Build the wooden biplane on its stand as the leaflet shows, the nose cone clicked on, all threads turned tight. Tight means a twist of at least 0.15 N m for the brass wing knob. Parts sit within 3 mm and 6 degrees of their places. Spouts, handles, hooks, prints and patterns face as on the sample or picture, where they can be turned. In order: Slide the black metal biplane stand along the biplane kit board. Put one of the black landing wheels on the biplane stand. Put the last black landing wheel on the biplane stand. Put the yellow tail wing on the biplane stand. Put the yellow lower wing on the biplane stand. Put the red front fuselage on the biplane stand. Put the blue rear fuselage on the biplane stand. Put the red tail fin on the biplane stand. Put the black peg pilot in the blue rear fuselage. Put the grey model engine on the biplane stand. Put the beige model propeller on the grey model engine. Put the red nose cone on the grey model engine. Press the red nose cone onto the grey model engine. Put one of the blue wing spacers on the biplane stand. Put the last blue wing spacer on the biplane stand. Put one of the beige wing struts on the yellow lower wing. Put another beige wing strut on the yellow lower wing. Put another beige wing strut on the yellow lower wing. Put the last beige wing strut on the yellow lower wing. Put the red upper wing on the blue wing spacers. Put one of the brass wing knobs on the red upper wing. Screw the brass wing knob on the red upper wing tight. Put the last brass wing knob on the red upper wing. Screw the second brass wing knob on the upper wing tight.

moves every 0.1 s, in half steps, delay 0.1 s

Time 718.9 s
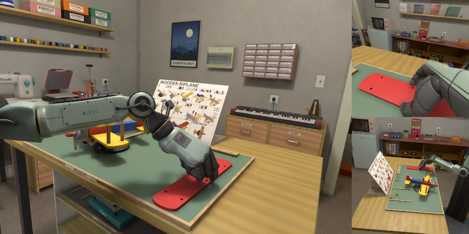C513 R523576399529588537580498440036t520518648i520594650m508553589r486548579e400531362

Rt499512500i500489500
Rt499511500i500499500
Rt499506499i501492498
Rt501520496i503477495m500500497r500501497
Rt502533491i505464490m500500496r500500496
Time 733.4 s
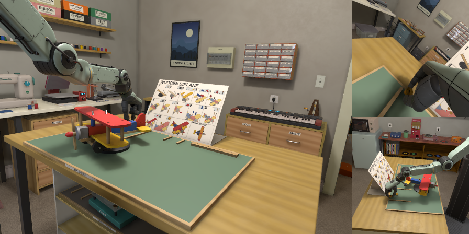C513 R446571534500600500540500592008t520538648i521576650m508553577r486551568e409503423

R498446459500498500500m500501499r500501499
R497452449
R497454442
R494452434498498500500
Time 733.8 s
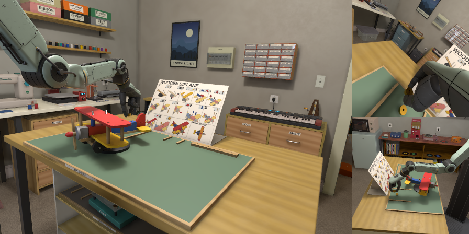C513 R445559523500600501539499592008t520538648i521576650m508554576r486552568e407512413

R494452426
R496452416498498502500
R495452409498496502500
R493454407
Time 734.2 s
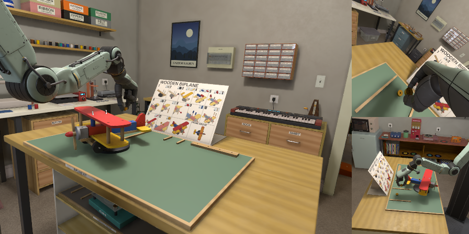C513 R444548505501600501537499593008t520538648i521576650m508554576r486552568e404520400

R493454405498498502500
R494456403498496502500
R494460403
R494464403498498502500
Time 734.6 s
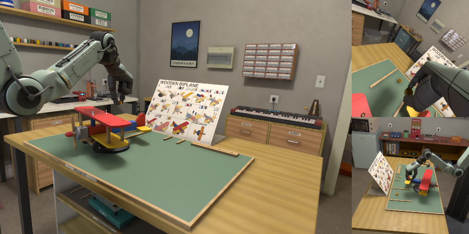C513 R442540486501600501536498593008t520538648i521576650m508554576r486552568e402525390

R492466401498496502500
R493472399
R494480401496498501500
R494496415496496501500
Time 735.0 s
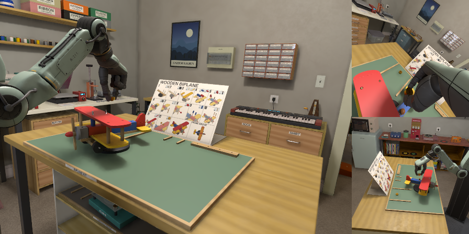C513 R440532461500600501534499594008t520538648i521576650m508554576r486552568e398530375

R496514434
R499524461
R501524486
R500518498
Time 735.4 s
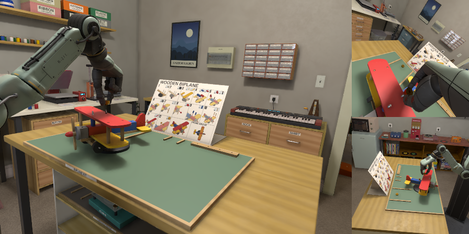C513 R439535452500600500532500595008t520538648i521576650m508554576r486552568e394531368

R500510502
R500506500
hold
R500500500
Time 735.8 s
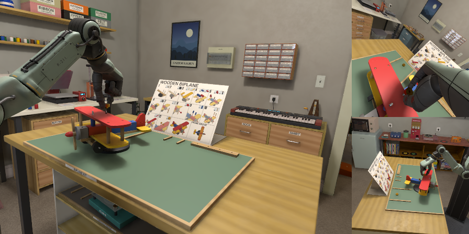C513 R439538452500600500532500595008t520538648i521576650m508554576r486552568e393531366

hold
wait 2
R500502500502500500500
R498506500
R498506500502500500500
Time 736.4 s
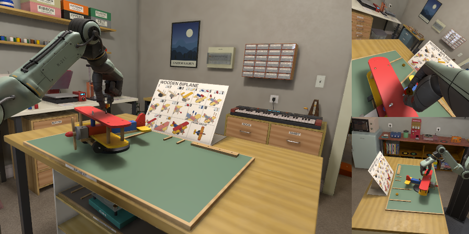C513 R439538452500600501532499595008t520538648i521576650m508554576r486552568e392531366

R500506500
R500506500
R500506500
R500508500
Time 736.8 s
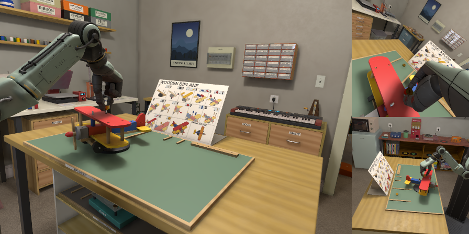C513 R439540452500600501532499595008t520538648i521576650m508554576r486552568e392532365

R500510500
R500508500
R500508500
R500506500
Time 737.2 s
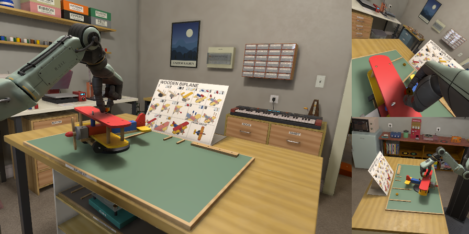C513 R439541452500600501532499595008t520538648i521576650m508554576r486552568e391532364

hold
hold
Rt501504499i501496499m500500501r500500501
Rt500497500i500503500m500500502r500499502
Rt499495500i501505500m500500503r500499503
